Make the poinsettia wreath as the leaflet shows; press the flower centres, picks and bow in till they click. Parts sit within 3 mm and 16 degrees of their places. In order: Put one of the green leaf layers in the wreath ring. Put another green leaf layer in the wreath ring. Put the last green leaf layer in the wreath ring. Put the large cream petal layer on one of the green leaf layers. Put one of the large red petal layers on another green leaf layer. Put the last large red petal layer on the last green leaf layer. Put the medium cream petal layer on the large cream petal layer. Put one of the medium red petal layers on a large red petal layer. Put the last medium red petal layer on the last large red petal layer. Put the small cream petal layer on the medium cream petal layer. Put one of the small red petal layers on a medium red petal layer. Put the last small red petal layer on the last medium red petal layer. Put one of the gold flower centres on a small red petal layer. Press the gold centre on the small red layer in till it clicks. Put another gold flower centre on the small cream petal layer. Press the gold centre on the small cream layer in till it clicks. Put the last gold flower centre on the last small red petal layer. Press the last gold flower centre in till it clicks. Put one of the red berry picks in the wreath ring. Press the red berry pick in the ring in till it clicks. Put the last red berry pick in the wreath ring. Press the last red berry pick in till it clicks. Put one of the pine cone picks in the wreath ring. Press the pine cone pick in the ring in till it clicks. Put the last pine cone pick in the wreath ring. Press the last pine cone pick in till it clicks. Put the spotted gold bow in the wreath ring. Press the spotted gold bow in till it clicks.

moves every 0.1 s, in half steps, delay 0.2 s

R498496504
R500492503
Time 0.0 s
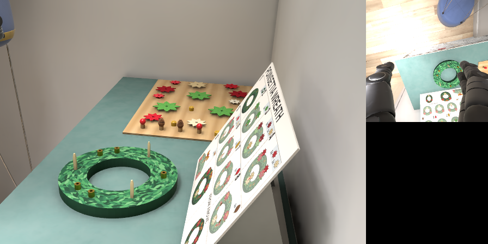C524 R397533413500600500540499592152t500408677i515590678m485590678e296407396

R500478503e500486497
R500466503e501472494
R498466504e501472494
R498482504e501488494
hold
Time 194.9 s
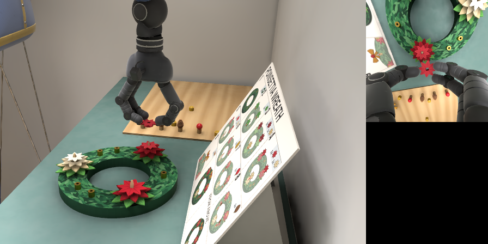C524 R477593465500600500408500540027t500473659i515522660m485522660e414467388

R489498398497506500500e431514461
R489498398497506500500e429514462
R489500398497506500500e437516469
R490502409497506500500e446514475
R491504425500506500500e459510483
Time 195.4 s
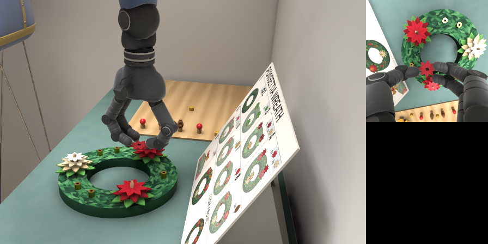C524 R474593435500600500411500545027t500473659i515522660m485522660e393470375

R495508447e472510488
R496508466497502500500e485512493
R497508485
R499508498
R500506503
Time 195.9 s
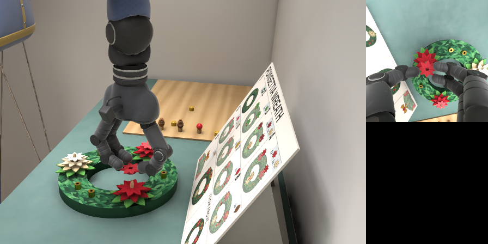C524 R473595416500600500413500549026t500473659i515522660m485522660e382472371

R498502501
R497500502
hold
R500498503
hold
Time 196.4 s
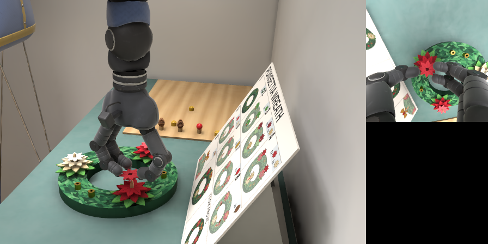C524 R473598416500600500413500549026t500473659i515522660m485522660e382473371

hold
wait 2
R497496502
R498494504
hold
hold
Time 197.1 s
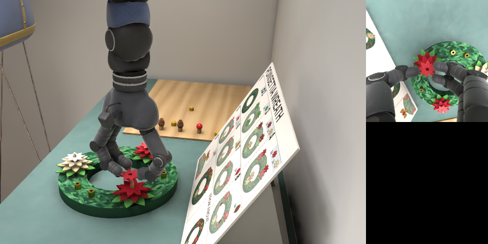C524 R473598416500600500413500549026t500473659i515522660m485522660e382473371

hold
R497498502
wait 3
R500498503
R501500504500498500500
R502504506500496500500
R501506504
R500506503
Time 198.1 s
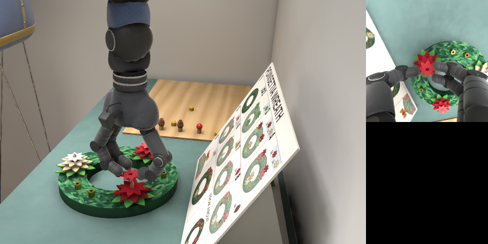C524 R473598416500600500412500548026t500473659i515522660m485522660e383473371

R497508502
R497508502
R500508503
R500506503
R498506504
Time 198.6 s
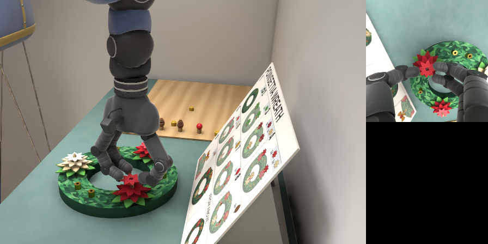C524 R473601416500600500412500547026t500473659i515522660m485522660e384474371

R497506502
R497504502
hold
R498498501
hold
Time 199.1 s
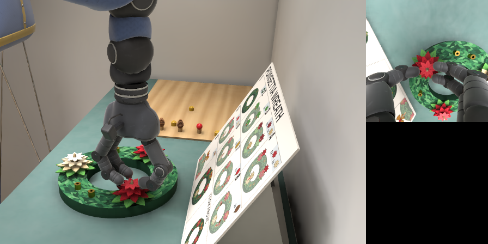C524 R473604416500600500412500547026t500473659i515522660m485522660e384475371

hold
hold
Rt500500499i500501500m500502500
Rt500496501i500506500m500507500
Rt500494502i500510500m500510500
Rt500493502
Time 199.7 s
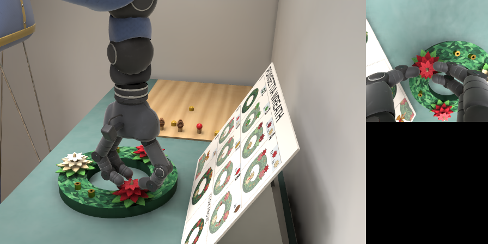C524 R473604416500600500412500547027t500473658i515522660m485522660e384475371

R498496504t500497499
hold
Rt500500499
hold
hold
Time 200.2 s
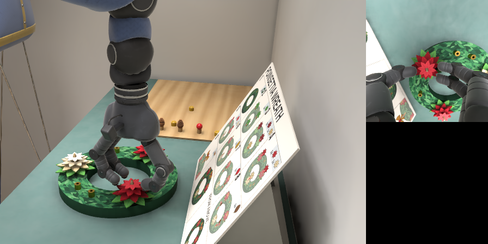C524 R473604416500600500412500547043t500466658i515532660m485532660e384475371

R498492501
R498480501
R498468504
R501462509500502500500
R509460516500506500500e504482502
R519466533500510500500
R531472554500514500500
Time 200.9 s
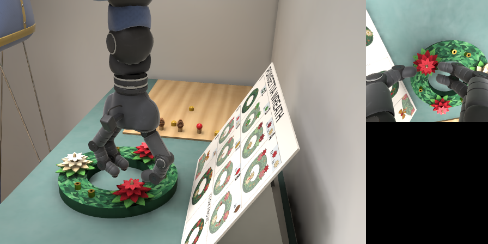C524 R473598417500600500412500548043t500466659i515532660m485532660e383474371

R540480574500518500500
R549484588500520500500e583488542
R552490595500520500500e587486547
R552494595500520500500e587494551
R553494597500522500500e588498556
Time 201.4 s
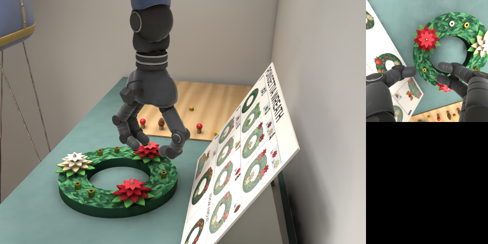C524 R483592433500600500420500560043t500466659i515532660m485532660e398469378

R553494597502522499500e580500554
R552498598502522499500e581506560
R553496597500522500500e577504561
R553498597500522500500e575504565
R553498597500522497500
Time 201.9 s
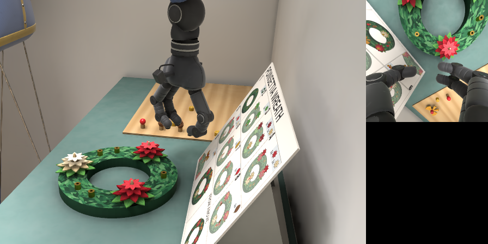C524 R499591459500600500434500575043t500466659i515532660m485532660e422467393

R554500594500520497500
R551508594500520500500
R550518592500522500500e567520578
R545528585500520497500
R536538568500518497500
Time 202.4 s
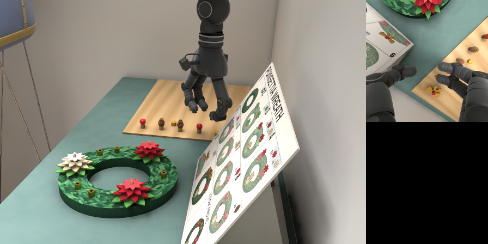C524 R514593485499600500451500587043t500466659i515532660m485532660e443470413

R525544546500514497500
R513542525500510497500
R502534510502508499500
R498524504
R498514501499502498500
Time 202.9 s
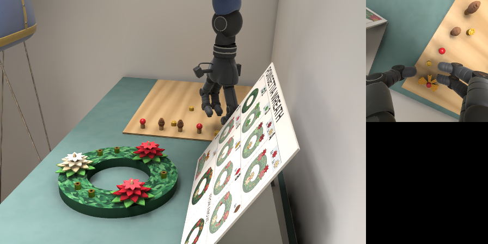C524 R524604500500600500465500594043t500466659i515532660m485532660e454478427

R498508501
R498504501
hold
R498498501
hold
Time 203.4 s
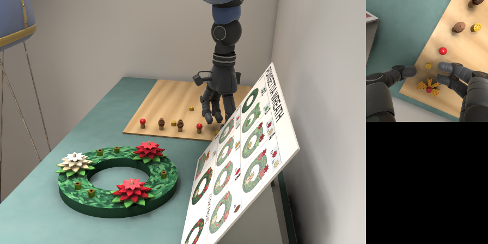C524 R524608501500600500468500595043t500466659i515532660m485532660e455481428

hold
R498498504
hold
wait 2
R497510502t500506500i500491500m500492500
R495524503i500490500m500490500
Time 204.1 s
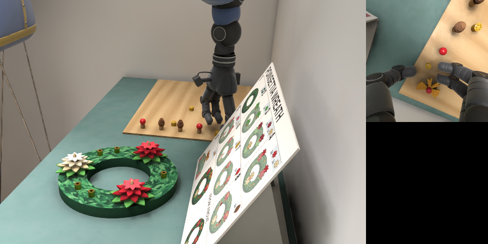C524 R524609501500600500468500595043t500466659i515532660m485532660e455481428

R495526503t500505500i500495500m500495500e505518507
R497520502t500503500i500496500m500495500e503514505
R497512502t500502500e502510499
R497506502t500503500
Rt500504500m500499500
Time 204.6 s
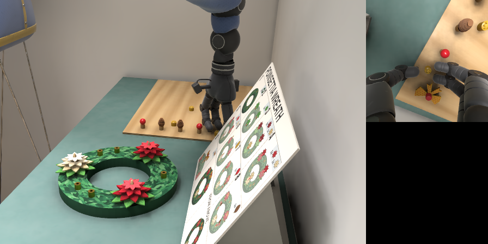C524 R523614501500600500468500595029t500472659i515524660m485524660e455484429

Rt500501499i500498499m500498499
Rt500500499
Rt500500499
Rt500504501i500496501m500497501
Rt500505501i500496501m500496501
Rt500505501i500495501m500496501
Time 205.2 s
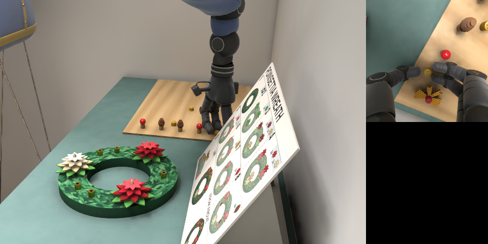C524 R523615501500600500468500595022t500475658i515521660m485520659e456484429

Rt500504500i500495500m500495500
Rt500504500i500495500m500495500
Rt500504500i500495500m500495500
Rt500504500i500495500m500495500
Rt500504500i500495500m500495500
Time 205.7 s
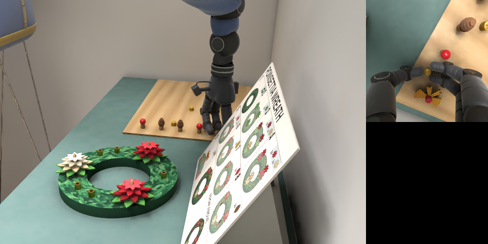C524 R523615501500600500468500595009t500482659i515514660m485514660e456484429

Rt500500499i500499499m500499499
Rt500501498i500499498m500499498
hold
Rt500503498i500498499m500498499
Rt500503499i500498500
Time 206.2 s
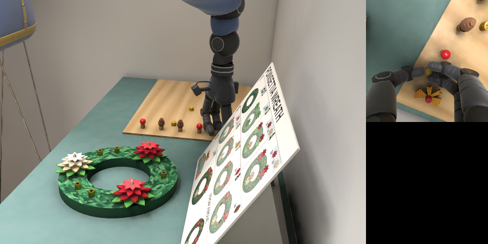C524 R523615501500600500468500595004t500484659i515511660m485511660e456484429

hold
hold
R498492501
R498486501
R497472502
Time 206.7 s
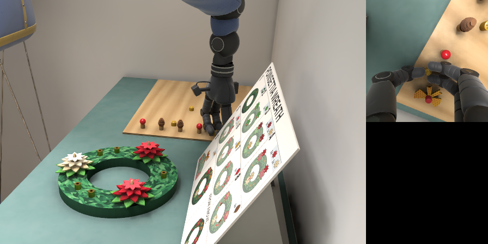C524 R523615501500600500468500595003t500485658i515510660m485511660e456484429

R494460499
R486446490
R476436480500498500500
R460438464e467460457
R443446450e455464443
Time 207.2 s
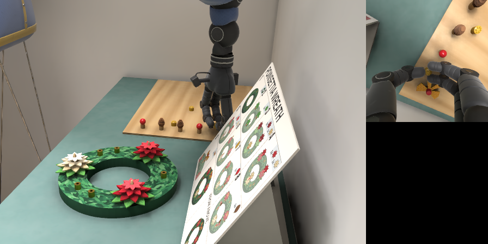C524 R522607500500600500468500595003t500485658i515510660m485511660e453480426

R430460439
R424474431
R419486427
R419494427
R418500425500498503500e426504430
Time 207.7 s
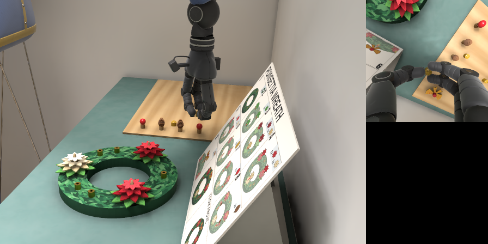C524 R506595485501600500467500594003t500485658i515510660m485511660e439472408

R421500429e423502432
R428502436e425504438
R439506448
R454508462
R470510475
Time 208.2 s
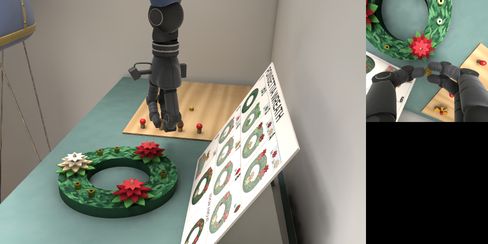C524 R485595465501600500466500594003t500485658i515510660m485511660e418472389

R485512489
R493510497
R498506501
R498502501
R497500502
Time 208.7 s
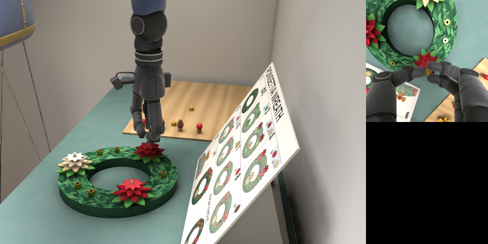C524 R478599459500600500466500594003t500485658i515510660m485511660e410475384

hold
hold
R500498503
hold
hold
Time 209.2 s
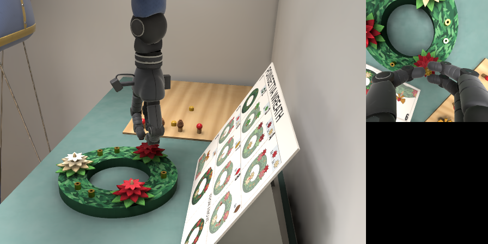C524 R478600459500600500466500594003t500485658i515510660m485511660e411475384

hold
R498500501
R500502500
R498504501
hold
R500502503
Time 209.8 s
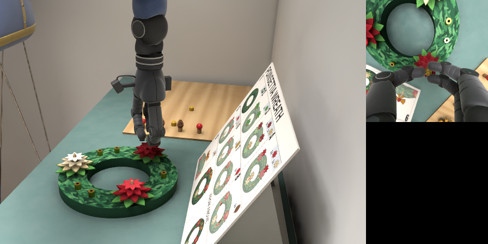C524 R478600459500600500466500594003t500485658i515510660m485511660e411475384

R500502503
R497502502
R497502502
R498502501t500501500i500498498m500497499
R500502503
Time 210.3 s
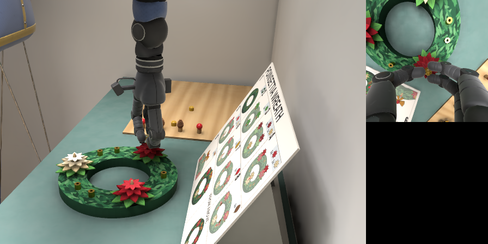C524 R478602459500600500466500594003t500485658i515510660m485511660e411476384

hold
hold
hold
Rt500501500i500499500m500499500
Rt500501500i500500501m500500501
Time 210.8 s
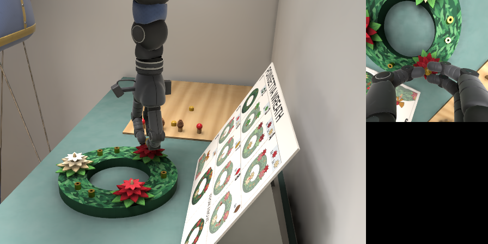C524 R478603459500600500466500594003t500484659i515510659m485510660e411477384

Rt500498500i500502500m500502500
Rt500497500i500503500m500503500
Rt500496499i500504499m500504499
R498496501t500493500i500509500m500509500
R498496501t500496500
Rt500499500
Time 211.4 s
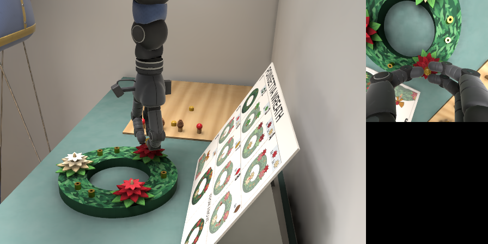C524 R478603459500600500466500594009t500481659i515512659m485513660e411477384

hold
hold
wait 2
R498492501
R498484501
R497478507
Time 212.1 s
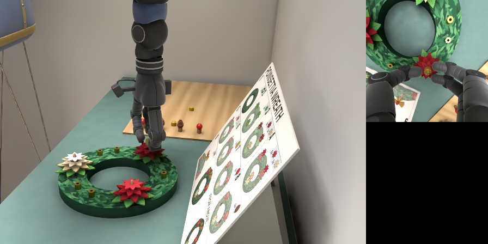C524 R478603459500600500466500594020t500478659i515520660m485520660e411477384

R493478515
R491486521e504492502
R490496524e509496506
R492506520
R497512510
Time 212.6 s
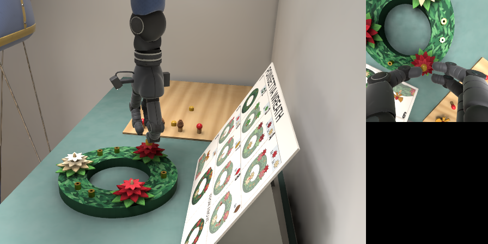C524 R477599462500600500466500594020t500478659i515520660m485520660e411475385

R498514501
R498514501
R497514502
Rt500498504
hold
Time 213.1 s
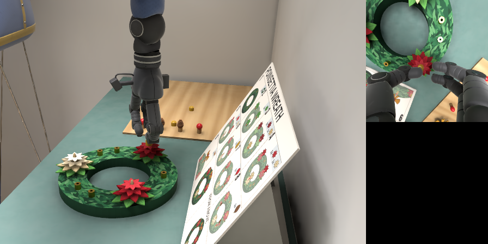C524 R477601463500600499466501594018t500479656i515520660m485520660e413475386

Rt500498505
Rt500497506
R498504504t500496506i500502501m500501500
R498492504t500495506
R500484510503496500500
R504480519503492500500
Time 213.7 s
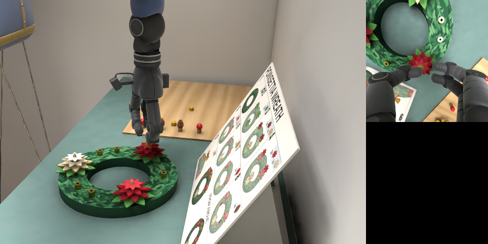C524 R477600463500600499466501594019t500479658i515521660m485521660e413475386

R508480539500486500500t500499500
R513484560500480500500t500502498e542486532
R520488577500474500500t500502497e555486544
R524490590500468500500e566490556
R527494598500466500500
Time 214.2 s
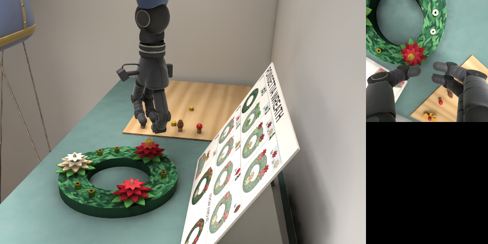C524 R480596473500600500454500589023t500476661i515522660m485521660e419473390

R527496601500466500500
R526496599500464500500
R525498598502464499500e563496573
R523504592502468499500
R521512578502472499500
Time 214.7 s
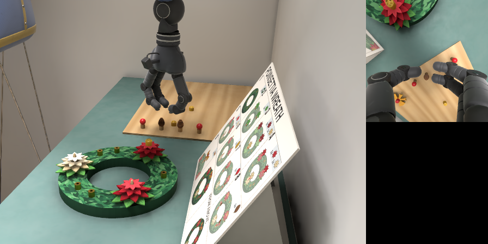C524 R488596499500600500428500569022t500477659i515522660m485521660e439471409

R514526558502476499500
R509536540502480499500
R503540525500482500500
R501534512499486498500
R499524506500492497500e505512507
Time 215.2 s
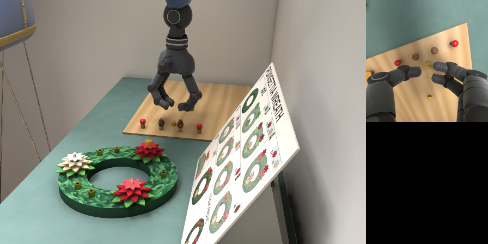C524 R492603516499600500413499549022t500477659i515522660m485521660e452473425

R497514502
R497506502
R498504501
R498502501
hold
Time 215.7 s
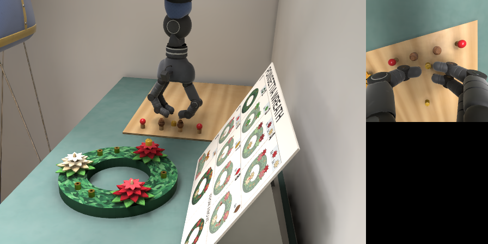C524 R493608517500600500411500545022t500477659i515522660m485521660e454476427

R498498504
hold
hold
R498498501
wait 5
R498512504
R498524504
R498526504
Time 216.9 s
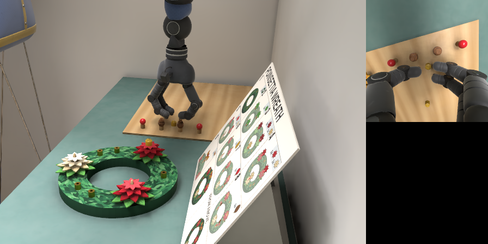C524 R493609516500600500411500545022t500477659i515522660m485521660e454477427

R500520503
R498512501
R497506500
hold
hold
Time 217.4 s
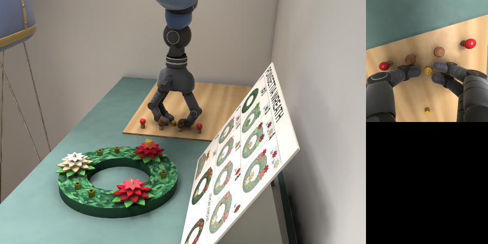C524 R493615517500600500411500545022t500477659i515522660m485521660e455481428

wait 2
Rt500504500i500496500m500496500
Rt500505500i500495500m500495500
Ri500495500m500495500
Rt500504500i500495500m500495500
R498498504t500503500i500495500m500495500
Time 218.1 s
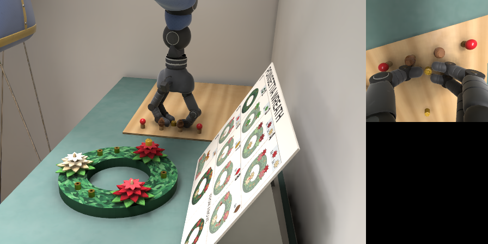C524 R493615517500600500411500545015t500481659i515518660m485518660e455481428

Rt500503500i500495500m500495500
Rt500504500i500495500m500495500
Rt500499500i500499500m500495500
Rt500500499m500499500
Rt500502499i500498499m500500499
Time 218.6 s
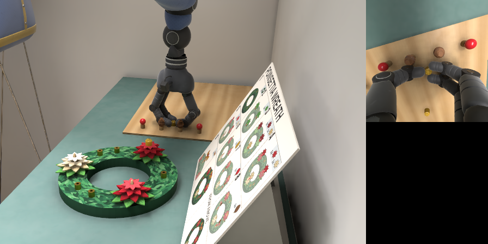C524 R493615517500600500411500545005t500485659i515512661m485511660e455481428

Rt500503499
Rm500500499
R498498501i500497499m500499500
hold
hold
